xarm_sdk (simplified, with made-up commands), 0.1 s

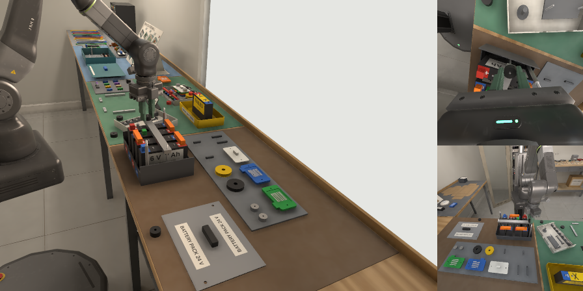R 480 -93 975, 0 0 -100, 99 17 0, 26. Base. Camera -27 -1010 1433, 60 64 -48, 75 -66 8
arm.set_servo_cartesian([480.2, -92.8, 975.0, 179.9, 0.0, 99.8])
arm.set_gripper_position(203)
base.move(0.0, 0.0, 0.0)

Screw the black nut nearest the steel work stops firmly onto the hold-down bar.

arm.set_servo_cartesian([480.6, -92.1, 975.6, 180.0, 0.0, 69.8])
arm.set_gripper_position(0)
